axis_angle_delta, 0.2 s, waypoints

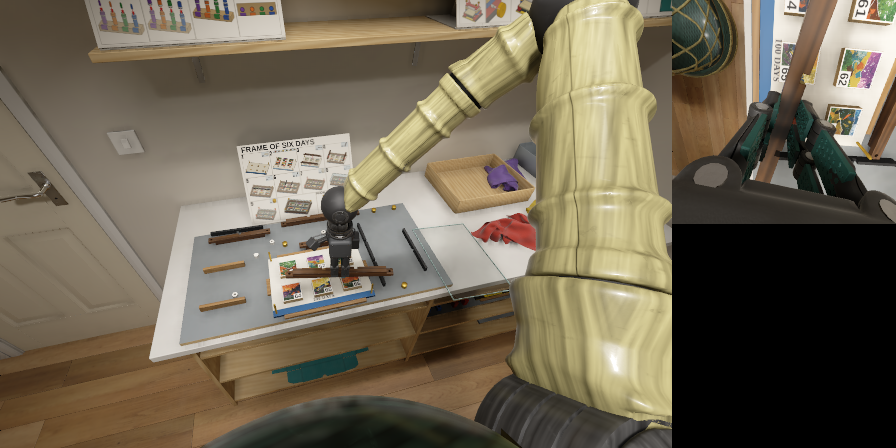R 586 -250 987, 0 -1 -100, 93 -38 1, 20. Base. Head -24 44. Camera 124 -34 1652, 66 -29 -70, -41 -91 0

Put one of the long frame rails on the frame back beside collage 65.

position: -1.6 3.7 -0.7; rotation: 0.03 0.05 1.00 8.5; gripper: 0.0
base: 0.0 0.0 0.0
head: 0.1 0.0
